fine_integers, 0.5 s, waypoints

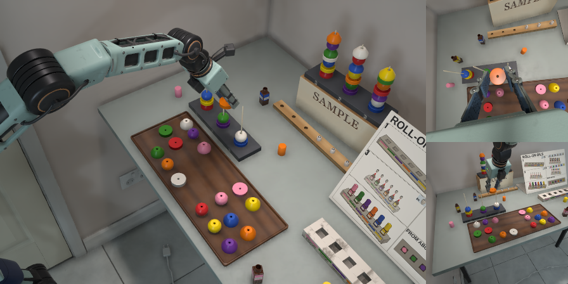R 798 0 199, 49 3 -87, 7 -100 0, 40. Camera 197 -749 1091, 39 53 -75, 80 -60 -1
79846,-29,19912,-30231,-1100,-7897,4022

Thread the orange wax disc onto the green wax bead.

83657,6251,24362,-30378,-370,-8092,3882
